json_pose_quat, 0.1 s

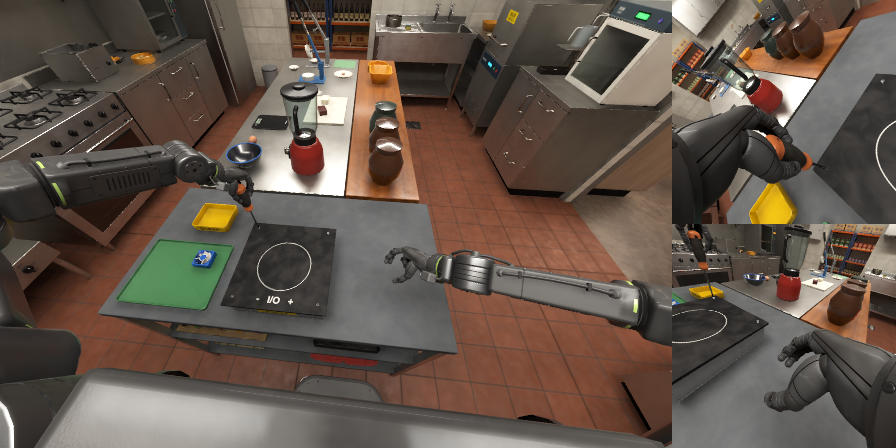R 418 -116 173, -13 51 -85, 97 25 1, 44, tips 12 11 104, 20 67 105, 5 68 105, -8 34 55, -18 33 50. L 575 324 253, -2 1 -100, -94 33 2, 24, tips 12 -19 104, 19 -55 105, 5 -58 105, -9 -36 47, -18 -35 43. Base. Head 6 51. Camera 128 7 721, 62 6 -78, 10 -99 0
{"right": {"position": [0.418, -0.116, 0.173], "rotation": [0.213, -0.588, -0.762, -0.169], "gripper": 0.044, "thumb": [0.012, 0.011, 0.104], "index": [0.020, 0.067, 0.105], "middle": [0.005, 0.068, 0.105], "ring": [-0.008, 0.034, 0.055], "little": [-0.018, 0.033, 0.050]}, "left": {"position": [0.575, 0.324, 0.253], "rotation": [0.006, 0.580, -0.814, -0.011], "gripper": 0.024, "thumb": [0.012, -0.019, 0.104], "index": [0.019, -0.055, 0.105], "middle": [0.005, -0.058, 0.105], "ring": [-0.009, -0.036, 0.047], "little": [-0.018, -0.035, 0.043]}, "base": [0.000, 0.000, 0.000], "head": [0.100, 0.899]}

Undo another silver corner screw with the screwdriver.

{"right": {"index": [0.020, 0.068, 0.105], "middle": [0.005, 0.067, 0.105]}, "left": {"position": [0.579, 0.322, 0.253], "rotation": [0.002, 0.774, -0.633, -0.005], "gripper": 0.010, "thumb": [0.014, -0.039, 0.099], "index": [0.018, -0.048, 0.103], "middle": [0.005, -0.046, 0.101], "ring": [-0.009, -0.035, 0.047]}}
